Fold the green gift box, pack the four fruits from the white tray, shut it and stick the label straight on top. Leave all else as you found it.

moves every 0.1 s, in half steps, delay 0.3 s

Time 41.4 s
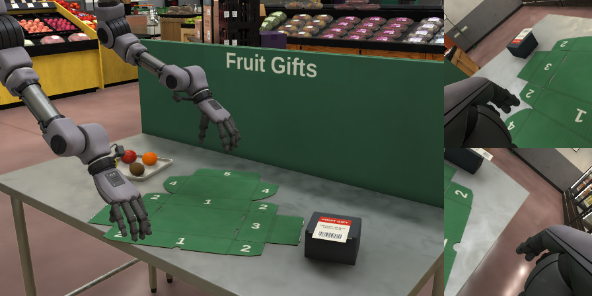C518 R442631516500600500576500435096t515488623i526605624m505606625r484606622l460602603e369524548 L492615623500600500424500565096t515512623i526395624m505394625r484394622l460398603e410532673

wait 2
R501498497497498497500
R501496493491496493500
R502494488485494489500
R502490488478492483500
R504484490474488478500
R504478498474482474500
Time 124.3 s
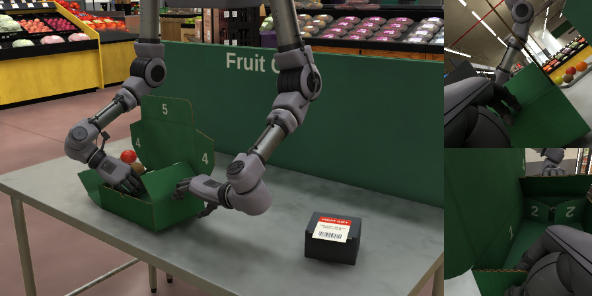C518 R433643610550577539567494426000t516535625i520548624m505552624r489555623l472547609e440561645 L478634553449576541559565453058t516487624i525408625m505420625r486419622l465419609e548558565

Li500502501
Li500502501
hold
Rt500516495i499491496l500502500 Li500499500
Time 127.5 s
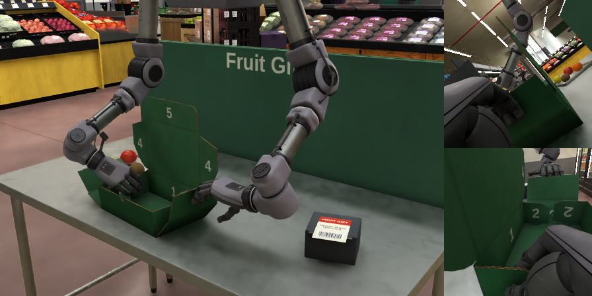C518 R432644610551575541567495426000t516537624i521549625m505552625r489555623l472546608e439560643 L490630543449577539560564452052t516487624i523420626m505420625r486419622l465419609e558554558

L455492542504500505500
L455502542504500505500t500501500i500498500
L458510541
L463514537t500499500i500500499m500502500r500501500l500502500
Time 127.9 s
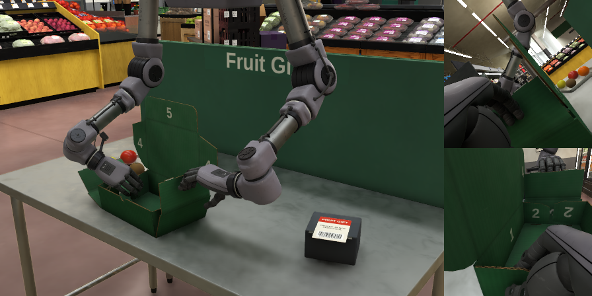C518 R432644610551575541567495426000t516537624i521549625m505552625r489555623l472546608e439560643 L481626552448575540559566453054t515488624i524420626m505418625r486419622l465418609e556555567

L466520533498500496500
L468522528497500493500
L481514517497498493500
L495506504i500499501
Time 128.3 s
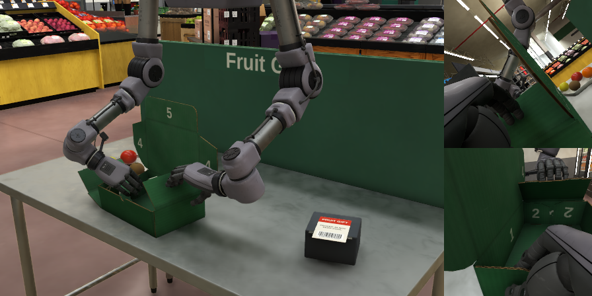C518 R433644610551575541567495426000t516537624i521549625m505552625r489555623l472546608e439560643 L472629561447575541558567453052t515488624i523421625m505419625r486419622l465419609e549558574

Lm500499501
Lt500499500
Li500501500m500499501
L500504500496504495500i500502500m500502500r500502500l501502500
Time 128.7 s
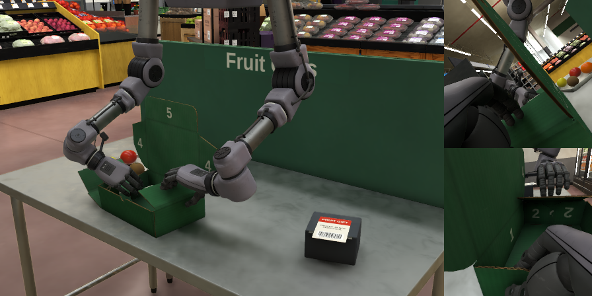C518 R433644610551575541567495426000t516537624i521549625m505552625r489555623l472546608e439560643 L470631563449577539561564453052t515487624i524419625m505420625r486419622l465419609e546558576

L498512501485510480500t501493500i500503500r500505500l501504500
L494520502475518465500t501492500i500503500r501506500l501505500
L494526502472520458500t500493500i500503500m500504500l501504500
L496526500472518459500t500495500i500504500m500505500r500504500l501504500
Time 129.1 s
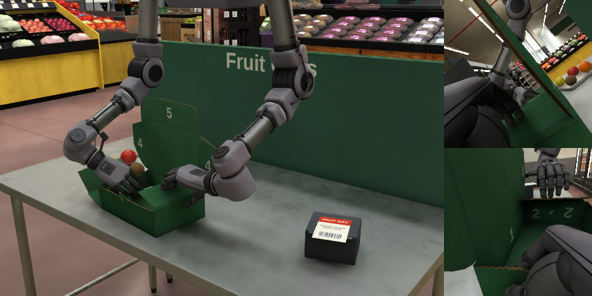C518 R433644610551575541567495426000t516537624i521549625m505552625r489555623l472546608e439560643 L470632563455581538562559448050t515485624i523421626m505420625r486421622l465421609e545558578

L497524497477510466500t500496499i500504499m500505499r500501500
L500522496482504477500t500495499i500504499m500504499r500501500l501503500
L502526495484502483500m500504500r500501500l501503500
L502530495484500483500t500497500i500503500
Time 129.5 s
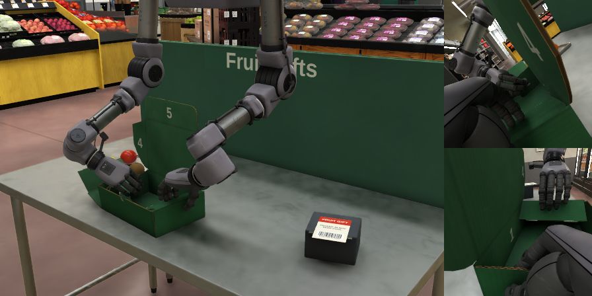C518 R432644610551575541567495426000t516537624i521549625m505552625r489555622l472546608e439560643 L469638563484596524568529432039t516479624i523425625m505423625r487426622l466427609e533559587

L506536493481500484500t500498500l500502500
L510538492478500488500t500498500i500503500m500503500r500501500l500502500
L510536492480500489500t500497500i500503500
L506526493486500493500t500496500i500504500m500503500r500501500l500502500
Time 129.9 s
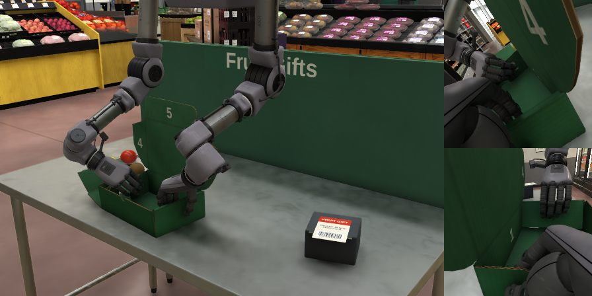C518 R432644610551575541567495426000t516537624i521549625m505552625r489555622l472546608e439560643 L470644561495599512570512429032t516474623i523427625m505427625r487427622l467430609e528558590

Lt500495499i500505499m500504499l500501500
R503500497500500500500l499503501 L504496498503500501500t500495499m500504500r500502500
Lt500496499i500506499
Lt500494498i499507499m500505499r500502500
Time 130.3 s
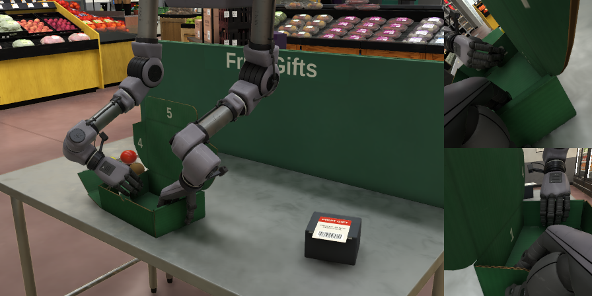C518 R432644610551575541567495426000t516537624i521550625m505552625r489555622l472545608e439560643 L470648560500600503570502429027t516470623i523428625m505428625r487427622l467431609e525558593

Lt501492498i499507499m500505499r500502500
Lt501491498i499507499m500505499
Lt501490497i499507499r500502499
L501504497497500499500t501488497i499508499m500505499r500502499
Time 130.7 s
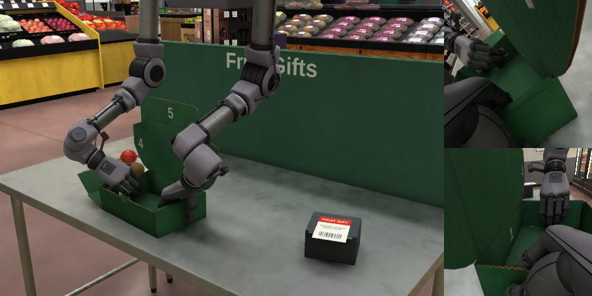C518 R433643609550576541567495426000t516538624i521550625m505552625r489555622l472545608e440561643 L471648560499600504570504429023t515469623i522431625m505431625r487430622l467431609e526558592

L503510497494500496500t501486496i499508498m500505499
L505510496t501485496i499509498m500506499r500501500l500501500
Lt501485495i499510497
L505508496t502484494i499511497m500507498
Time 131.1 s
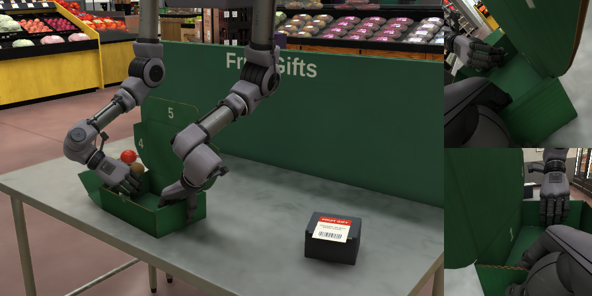C518 R433643609551576541567495426000t516538624i521550625m505553625r489555622l472545608e440560643 L471648560500600503570502429021t516468623i522432625m505431625r487431621l467431609e525558593

Lt502483494i499512497m500508498r500502500l500501500
L503506497500500500500t502482494
Lt502482493i499513497m500508498l500501500
L505504496503498501500t502481493r500503500l500501500
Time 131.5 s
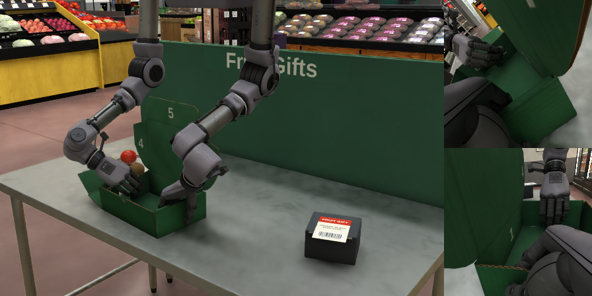C518 R433643609551576541567495426000t516538624i521550625m505553625r489555622l472545608e440560643 L471648560500600502570502429020t516467623i522432625m505431625r487431621l468432609e525558593

L505504496503498503500t502480492i499514496l500501500
L503504497504500505500t502478491i499515496m500509497r500503499l500501500
L503502497507500506500t503478491i499515496m500510497r500504499l500501500
L503502497507500506500
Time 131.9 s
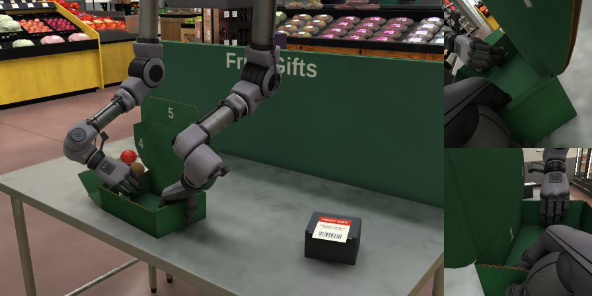C518 R433643609551576541567495426000t516538624i521550625m505553625r489555622l472545608e440560643 L471648560498600505571504429018t515466622i522433625m505432625r487432622l468433609e526558592

L501502497505500507500t503477490i499515495m500509497l500501500
L500500500504500505500t503476490i499515495m500509497r500503500l500501500
Rt501520492i499489495
Lt504477489i499515495m500508497r500503500l500501500
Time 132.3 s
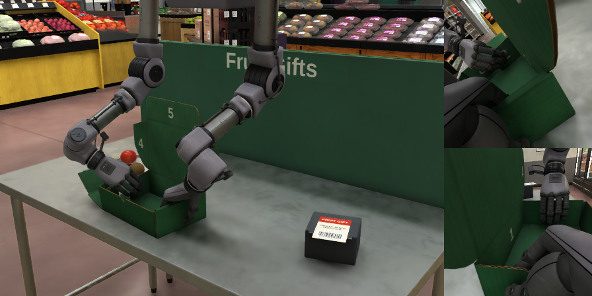C518 R433643609551576541567495426000t516538624i521550625m505553625r489555622l472545608e440560643 L472649559494599509570510429011t515462621i522437624m505436624r488435621l468434609e529559588

Lt504477489i499514495m500508498r500503499l500502500
Lt503480490i499512496m500507498
L496500502501500497500t502489496i500507498m500503499r500501500l499500500
L496498500503500490500t500499500i500500499m500500499r500499500
L496494502509502481500i500500499
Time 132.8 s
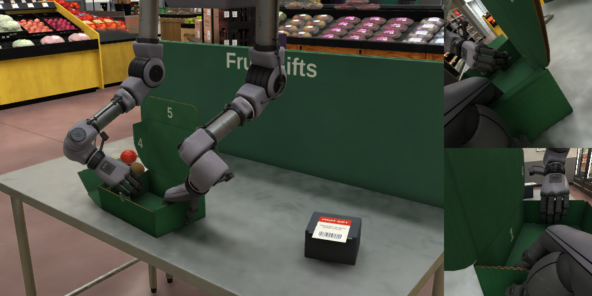C518 R432643609551576541567495426000t516538624i521550625m505553625r489555623l472546608e439560643 L472649559493599510570512429003t515459621i522440624m505440624r488438620l468437609e529559588

L500492506520504470500t500499499
L503490507526504463500i500501500
L505490507530502462500t501500500i500497501m500497502r500498501
L507494506525502466500t502500501i500498501m500498501r500501501l501503500
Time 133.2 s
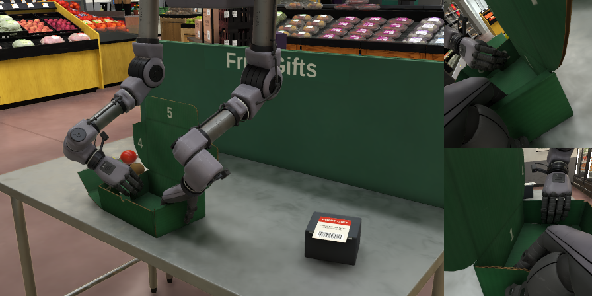C518 R432643609550576541567495426000t516537624i521550625m505552625r489555623l472546608e439560643 L472648560507598517570508429007t514461622i522439624m505439623r488438621l468436609e523559585

L504502505517502478500t502494499i500502500m500501500r500503501
L502508504512502487500t502489497i500505499m500503499
L503512503509500490500
L503516503t502489496i500504498m500503499r500502500l500502500
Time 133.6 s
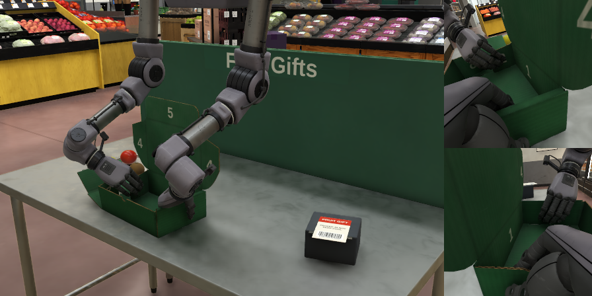C518 R432643609550576541567495426000t515537624i521550625m505553625r489555623l472547608e440560643 L474646561529590533570504429009t515462623i522438624m505438624r488438622l469438609e515560577

R500500500500500500500 L500500500500500500500t502488496i500504499
hold
Lr500503499
Li500506498m500503499r500504499l500501500
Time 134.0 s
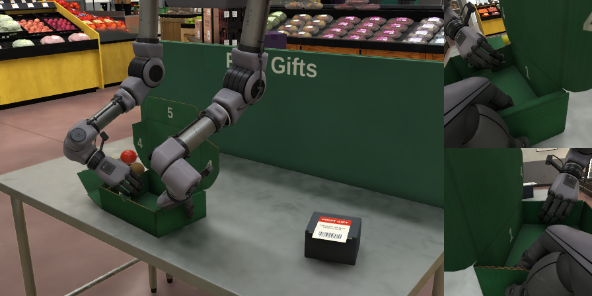C518 R432643609550576541568495426000t515537624i521550625m505553625r489555623l472547608e440560643 L474646561530590532569503428005t515460622i522440624m505440624r488440622l469440609e515560577

hold
L501504502505498496500
L502516504510498492500
L504522505511498489500
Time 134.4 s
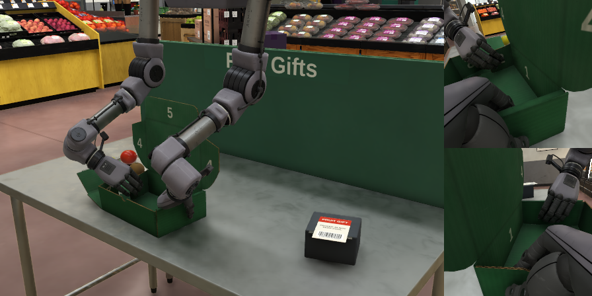C518 R432643609550576541568495426000t515537624i521550625m505553625r489555623l472547608e440560643 L474646561530589533569503428005t515460623i522440624m505440624r488441622l469441609e514560577

L507522506i500504499
hold
Lm500502500
hold
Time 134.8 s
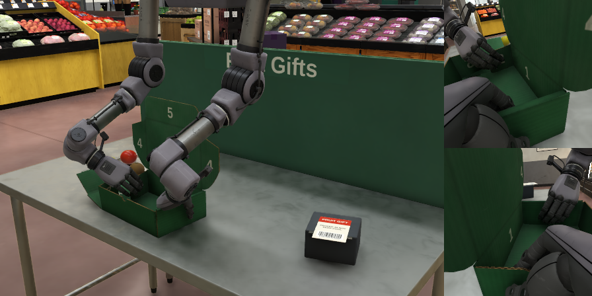C518 R432643609550576541568495427000t515537624i521549624m505553625r489555623l472547608e439560643 L474646561531589534569503428005t516461623i522441624m505441624r488442622l469441609e513559576

Rt501513496i500494498m500497499r500497499l500501500
Rt500502500i500499500m500499500r500499500l500501500
Rt500499500i500501500m500501500r500501500
hold
Rt500500499i500501499m500501499r500501500l500502500
Ri500501500m500501500r500501500
Rt500497499i500505500m500504500r500505500
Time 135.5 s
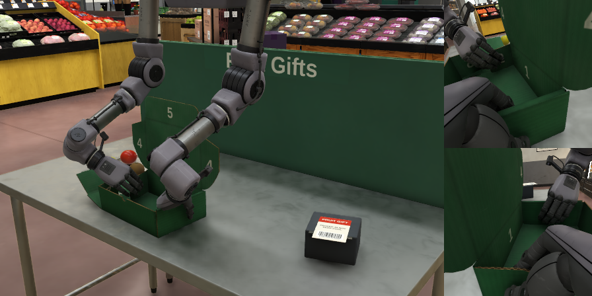C518 R432643609550576541567495426002t515535625i521551625m505553625r488556623l472547608e440560643 L474646561531589534569503428005t516461623i522440624m505441624r488442622l469441609e513559576

Rt500493500i501511501m500508501r499509499l498512501
Rt500491500i501513500m500510500l497514501
Rt500495500m500508500r499505499
Rt500499500i500505500l498508500
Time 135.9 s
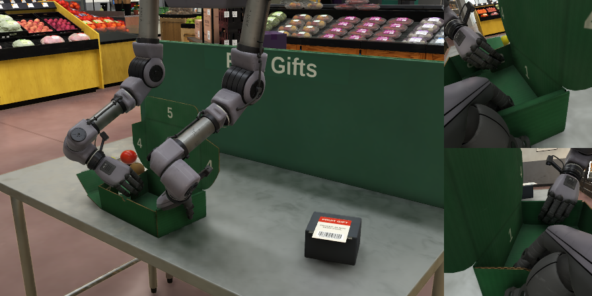C518 R432643609550576541567495426007t515533624i521554625m505556625r488560623l471549608e440560643 L474646561531589534569503428005t516461623i522440624m505441624r488442622l469441609e513559576

Rl499506500
R499498503500500500500
R500492504498500501500
R499478507493502505500 L507518506
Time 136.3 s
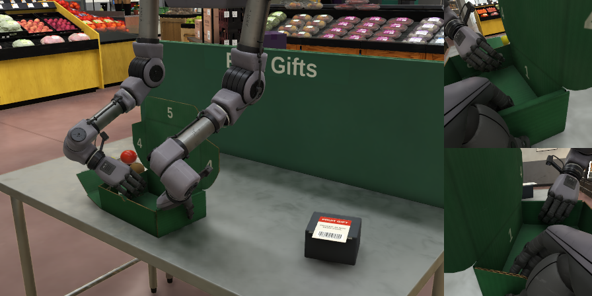C518 R432643609550576541567495426024t515527624i522565625m505566625r488566622l468564609e440560643 L474646561531589534569503428005t516461623i522440624m505441624r488442622l469441609e513559576

R494450511485504515500 L507514506
R489428515474506521500 L507510506
R485416521468506526500 L507508506r500503499
R472426527466506529500t500499500i500501500m500501500r500501500l500501500 L507506506
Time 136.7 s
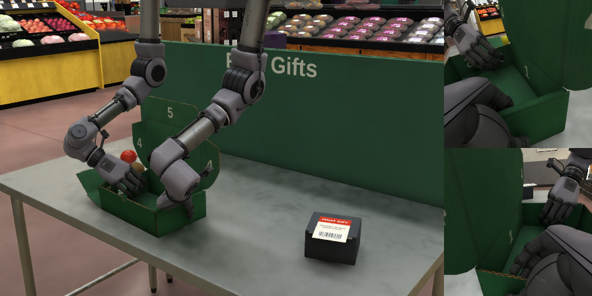C518 R432640610548579537567494426023t515527624i522566625m505566625r487566622l468567609e445561651 L474646561531589534569504428005t516461623i522440624m505441624r488442622l469441609e513559576

R449450534466506527500 Lt501488496m500503499
R433472536466506527500 Li500506498l500501500
R428484536469506526500 L507506506
R446492527477506518500
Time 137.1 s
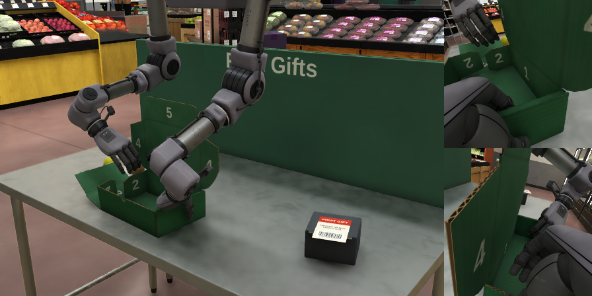C518 R426624613531594515565491425024t515527624i522566625m505567625r487567622l468567609e448556676 L474646562532588535570504428005t515460623i522440624m505440625r488442622l469441609e513560575

R472498516487502510500 Lt502487495
R493502505
hold
hold
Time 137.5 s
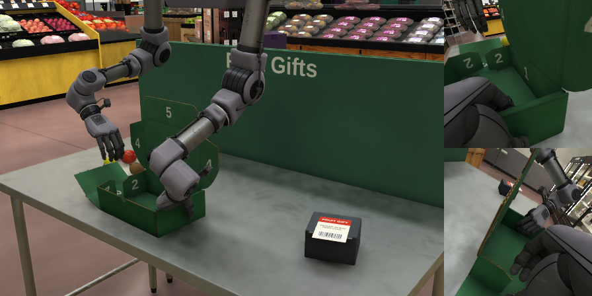C518 R412621619515599495564486425025t515527624i522567625m505567625r487567622l468568609e439547692 L473646562532588536570504428005t515460623i522440624m505440625r488442622l470442609e513559575

hold
hold
R503502501
R503502503
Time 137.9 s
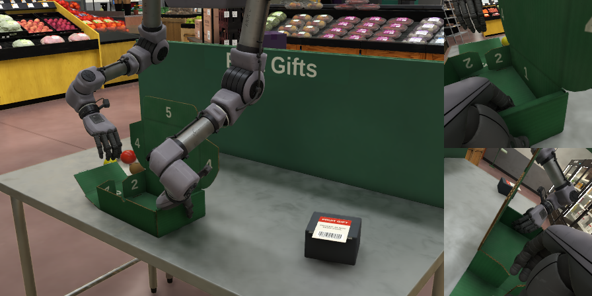C518 R412621619515599494565486425025t515527624i522567625m505567625r487567622l468568609e439547692 L473646562532588536570504428005t515460623i522440624m505440625r488442622l470442609e513559575

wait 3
R502502499 L510508503
R505502496 L511508500 B500498500
R508500492 L516508496 B499495500
R511500489 L518508492 B499492500
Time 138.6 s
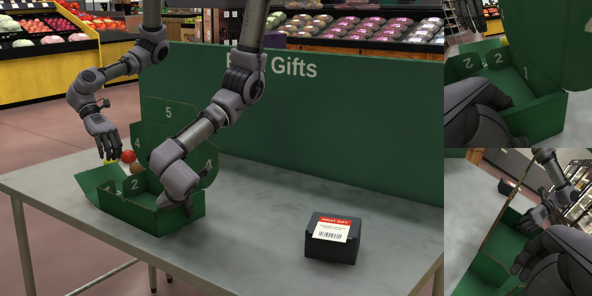C518 R412621620515599494565486425025t515527624i522567625m505567625r487567622l468568609e439547692 L473646562532588536570504428005t515460623i522440624m505440625r488442622l470442609e513559575

R516500487 L521506489t503487495 B499490500
R518500482500502500500 L524506486 B499488501
R518500482 L526508485 B499487501
R520500481 L527508482 B499486500
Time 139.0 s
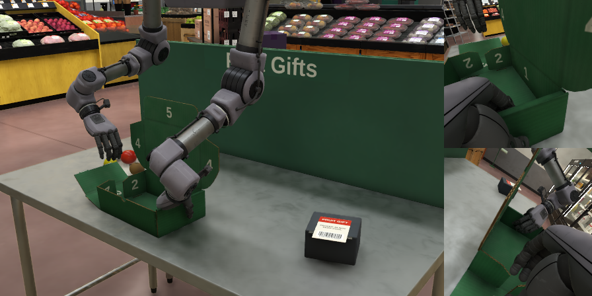C518 R413621619515599494565486425025t515527624i522567625m505567625r487567622l468568609e440549692 L473646562532588536570504428005t515460623i522440624m505440625r488442622l470442609e513560576

R520502481 L529506482 B499485500
R520502481 L529508482 B499485501
R517500482 L525508483 B499487501
R517500482 L524506486 B499489500
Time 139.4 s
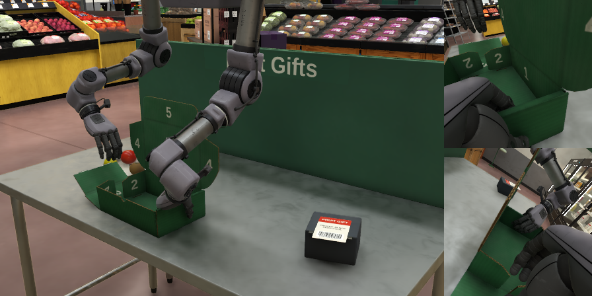C518 R413621619515599494564486424025t515527624i522567625m505567625r487567622l468568609e441552692 L474646562532588536570504428005t515460623i522440624m505440625r488442622l470442609e511560577

R515500485 L521506489 B499490500
R511500491 L518506492 B499493500
R508500494 L514506497 B499495500
L511508500
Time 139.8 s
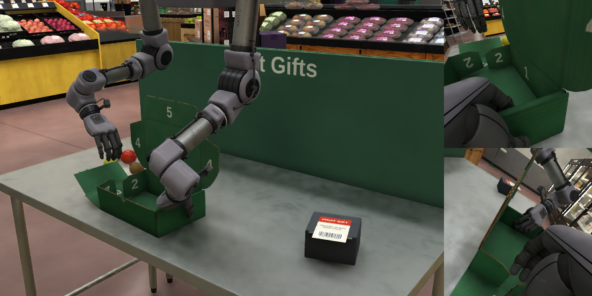C518 R412621619515599494564486425025t515527624i522567625m505567625r487567622l468568609e443553691 L473646562532588536570504429005t516460623i522440624m505440625r488442622l470442609e510560579

hold
L509506505
hold
hold
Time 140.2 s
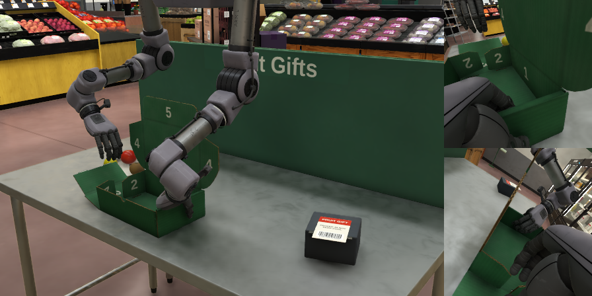C518 R412621620515599494564486425025t515527624i522567625m505567625r487567622l468568609e443554691 L473646562532588536570504429005t516460623i522440624m505440625r488442622l470442609e510560579

R489520489520488501500t500502500i500498500m500498500r500498500l500498500 L503502501500500500500
R480544478537478500500t500505499i500499500m500499500 L503506501
R487562473528482499500t500501500i500500501r500499500l500500501
R498572486513490499500t500501500i500500501r500499500l500500501 L501504497
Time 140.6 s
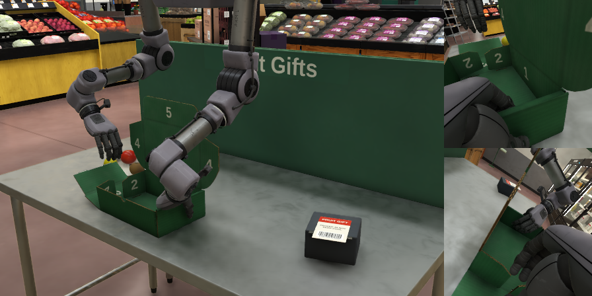C518 R412622620515599496565488425025t515527624i522567625m505567625r487567622l468568609e443556686 L473646562532588535570503428005t516460623i522440624m505440625r488442622l470442609e510560580

R517564484503496497500t500508498i500496499m500498499
R533540469495500493500t500501500i500497499m500499500l500499500
R542522461492500492500t500498501i500501500
R544510460490500491500i500502501
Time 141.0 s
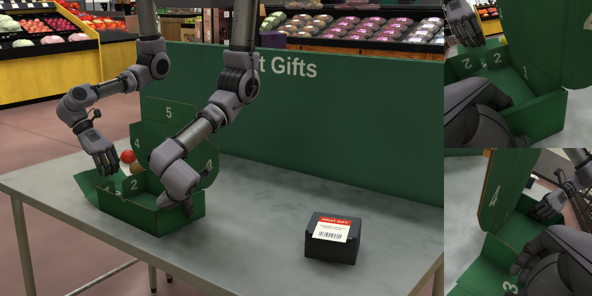C518 R410636616515598514573499432021t515529624i522566626m505566625r488565622l468567610e441560669 L473646562531589534569504428005t516460623i522439624m505440625r488442622l470442609e510560579

R540506462490500491500
R528502473493500494500t500499500r500501500
R505490496499500498500
R479474522502502504500t500498500i500501500m500501501r500502500l500501499
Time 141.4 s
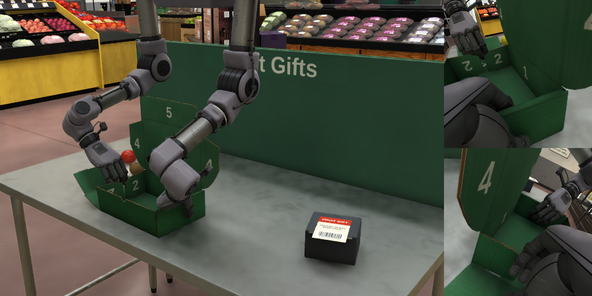C518 R420640608522597508573490432020t515530624i522565626m505565625r488565622l468566610e444560662 L473646562531589535569504428005t516460623i522439624m505440625r488442622l470442609e510560579

R456452546497506510500r500501500
R448434558488510513500i500501500m500501500l500501500
R447430565477514512500t500497500i500503500m500503500r500503500l499503500
R446436570467518509500t500499500i500501500m500501500r500501500l500501500
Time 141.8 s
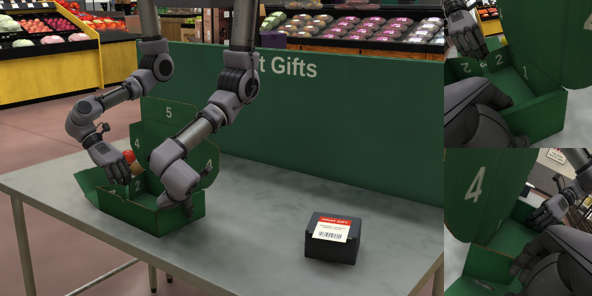C518 R418636609521598506572489431022t515528624i522565626m505565626r488566622l468566609e444559669 L473646562531588535569504428005t516460623i522439624m505440625r488442622l470442609e510560579

R439464573470514500500t500496500i500504500m500504500r500503500l499503500 Lt501488496m500504498
R429492575475506491500t500499500i500501500m500501500r500501500l500501500
R420512574480502489500t500496500i500504500m500504500r500504500l499504500
R424526572483502485500t500499500i500501500m500501500r500501500l500501500
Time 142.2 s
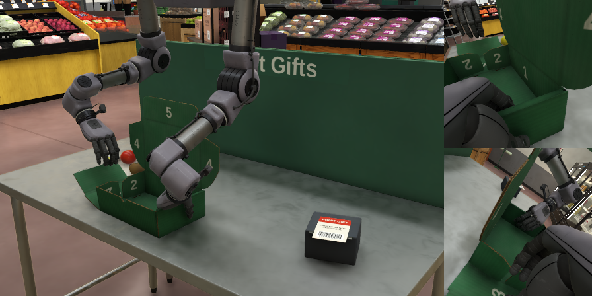C518 R407622622513598487565482427026t515526624i522567626m505567626r487568622l467569609e433550700 L473646562531589535569504428005t516460623i522439624m505440625r488442622l470442609e510560579

R443550551480502482500t500496500i500504500m500504500r500503500l499504500
R468570528477500481500t500499500i500501500m500501500r500501500l500501500
R490570508480500482500t500496500i500503500m500504500r500504500l499503500
R495562504486500486500i500503500l499503500
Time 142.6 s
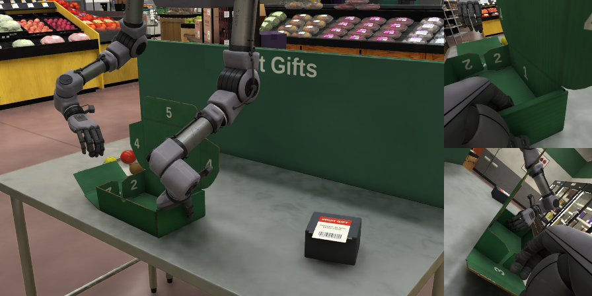C518 R391626637522594473561465429032t515523624i523571626m505571626r487571622l467572609e412544705 L473646562531588535570504428005t516460623i522440624m505440625r488442622l470442609e510560579

R500552504489500489500
R503532501492500492500
R503510501
hold
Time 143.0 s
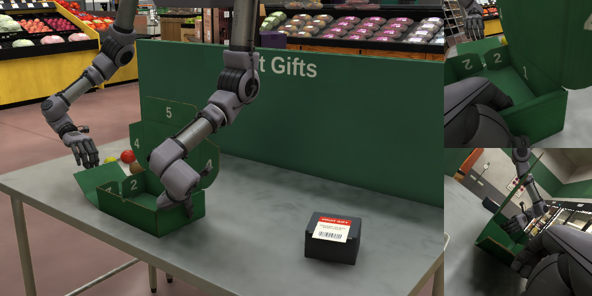C518 R389640638532585459556448435040t515519624i523574626m505575626r487575622l466575609e405551685 L473646562531588535570504428004t516460623i522440624m505440625r488442622l470442609e510560579

hold
hold
hold
R498500501
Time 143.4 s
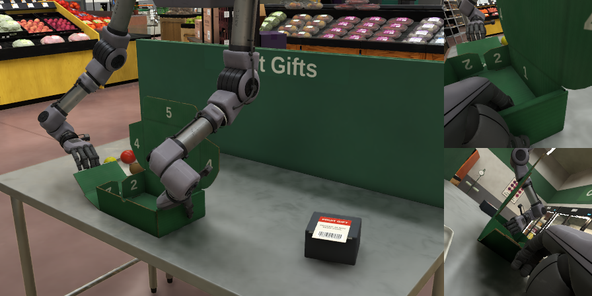C518 R389642638534584457555445437041t515519624i523575626m505575626r487575622l466576609e403551682 L473646562531588535570504428004t516460623i522440624m505440625r488442622l470442609e510560579

hold
hold
hold
R505502487497498499500 L501508502
R514502475496496495500t500499500m500501500r500501500 L501510502
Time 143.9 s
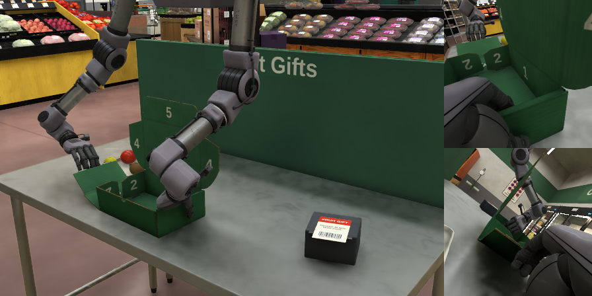C518 R389642638534584458555445437041t515519624i523575626m505575626r487575622l466576609e403551682 L473646562531588535570504428004t516460623i522440624m505440625r488442622l470442609e510560579

R520490470496498495500i500501500l500501500 L502510499
R524478473496498495500 L503512501
R531468474493498494500t500498500i500502500m500502500r500502500l500502500
R534460467493500494500t500499500i500501500m500501500r500501500l500501500
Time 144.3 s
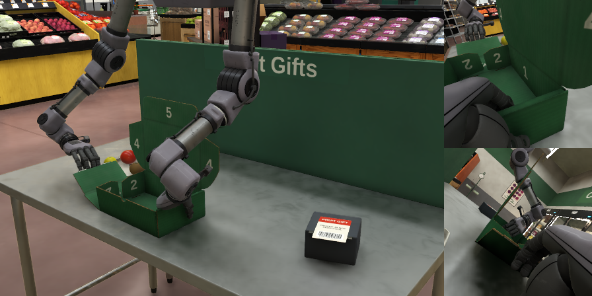C518 R392641634537582456555443439042t515518624i523575626m505576626r487576622l466576609e404552680 L473646562531589535569504428004t517460623i522440624m505440624r488442622l470442609e510560579

R537462470493500494500t500497500i500502500m500503500r500503500l500502500
R538466467493500494500t500499500i500501500m500502500r500501500l500501500
R541470464t500496500i500503499m500505499r500503500l499503500
R544472460497502497500t500497500i500503500
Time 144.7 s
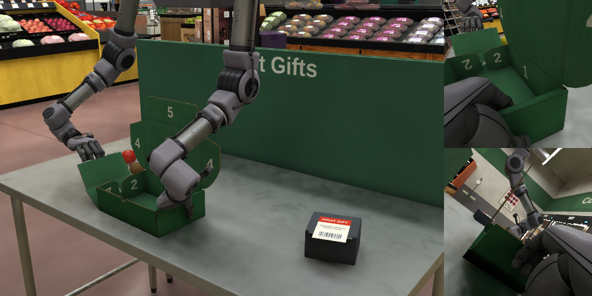C518 R399634627540578453553438442045t515517624i523577626m505577626r486578622l465578609e412552687 L473646562531589534569504428004t517460623i522440624m505440624r488442622l470442609e510560579

R546476459497502497500i500502500m500504500
R546480459497500497500i500501500m500503500r500501500
R547490457495500498500t500498500i500501500m500504500r500502500l500502500
R545500458494500496500i500502500m500501500
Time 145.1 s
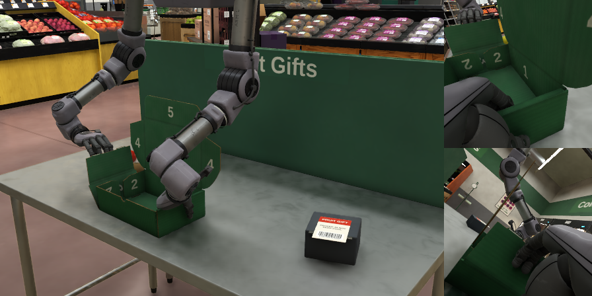C518 R409628619542576451551435443052t515514624i524580626m505581625r486580622l465581609e420553690 L473646562531589534569504428004t517460623i522440624m505440624r488442622l470442609e510560579

R544508460i500503500m500499500
R541514464t500501500i500501500r500499500l500499500
R538520465505502502500i500499500m500500501
R531522470508502503500t501507500i500496500m500499500
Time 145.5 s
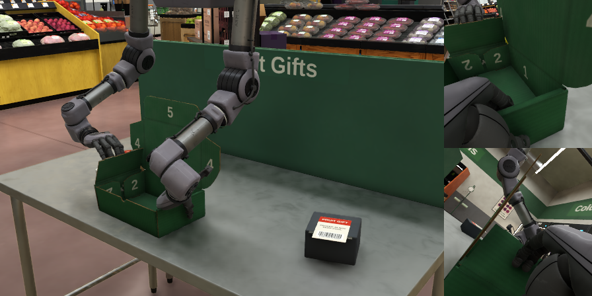C518 R419627610544574449549432445055t515512624i524581625m505583625r486582622l465582609e428556686 L473646562531589534569504428004t517460623i522440624m505440624r488442622l470442609e510560579

R520516481506500504500t500501500i500501500m500498500
Rt500499500i500503500
hold
Ri500503500
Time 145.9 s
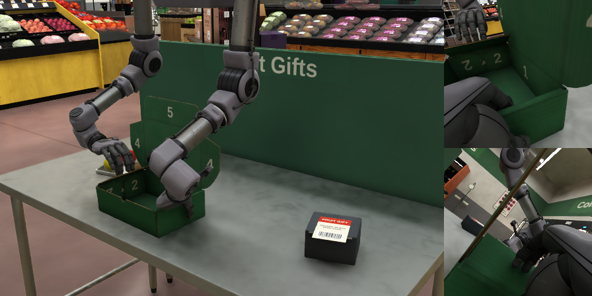C518 R425631604542576451550435443049t515516624i523578625m505582625r486581622l465581609e434558680 L473646562531589534569504428004t517460623i522440624m505440624r488442622l470442609e510560579

R500502500503500503500t500502500i500499500m500498500r500498500l500498500
R503512497518492512500m500499500r500497500l501497500
R504520494534484525500t501511499i499493500m500497500r500495500l501495500
R505524491541480531500t502523496i499488499m500493499
